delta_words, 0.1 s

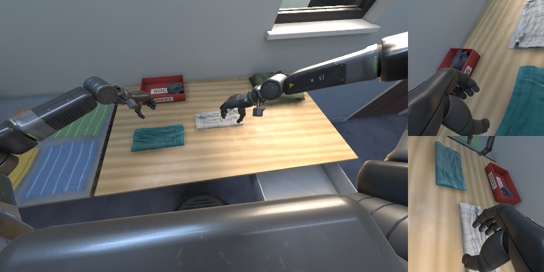R 125 482 394, 0 100 0, -90 0 44, 52, tips 15 13 124, 21 80 125, 4 81 125, -12 80 122, -27 83 109. L -267 493 441, 0 100 0, -49 1 -87, 52, tips 15 -13 124, 21 -80 125, 4 -80 126, -13 -81 121, -28 -82 110. Base. Head -6 58. Camera 1425, 0 85 53, 100 0 0

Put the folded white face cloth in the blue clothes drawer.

R away 1 open 1t500500500i500500500m500500500r500500500l500500500 L away 1 tipaway 0 close 1t500500500i500500500m500500500r500500500l500500500 B501501520 E501500
